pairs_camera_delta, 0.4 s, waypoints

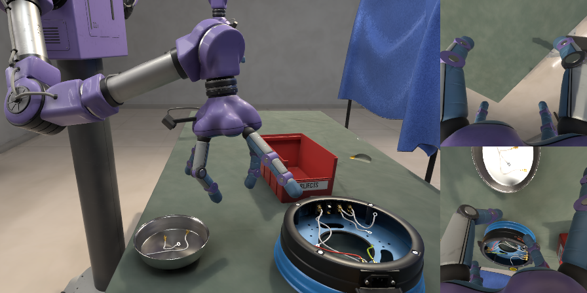R 26 80 596, 12 98 18, 74 -21 64, 70, tips 0 -44 179, 146 0 157, 0 45 179, -146 0 158. L -4 -406 1391, 0 95 32, -13 32 -94, 195, tips 0 110 179, 110 0 179, 0 -110 179, -110 0 179. Camera 1152, 0 -95 -32

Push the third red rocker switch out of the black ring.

R: position x=+113 y=+3 z=+39 rotation rx=-6.7 ry=-23.7 rz=-4.4 grip=+1 thumb thumb_x=+0 thumb_y=+0 thumb_z=+0 index index_x=-1 index_y=+0 index_z=+0 middle middle_x=+0 middle_y=+0 middle_z=+0 ring ring_x=+0 ring_y=+0 ring_z=+0 | L: position x=+0 y=+0 z=+0 rotation rx=-0.2 ry=+0.0 rz=+0.0
